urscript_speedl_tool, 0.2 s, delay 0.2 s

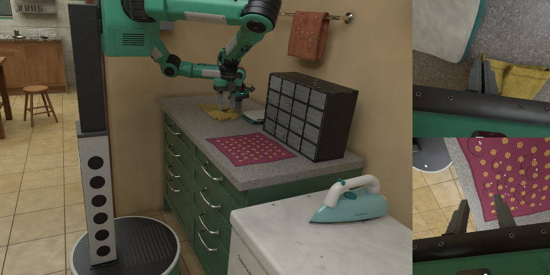R 103 385 1302, 0 100 0, 94 1 33, 40. L 207 526 1703, 7 100 2, -83 7 -55, 2. Base. Camera 1485, 2 38 93, 100 -5 0

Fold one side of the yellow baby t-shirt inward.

speedl(in_tool([0.000, 0.000, 0.000, 0.00, 0.00, 0.00]), a=5) # right
rq_move(162) # right
speedl(in_tool([0.008, 0.017, -0.001, 0.17, 0.00, 0.10]), a=5) # left
rq_move(251) # left
set_base([0.000, 0.000, 0.00])
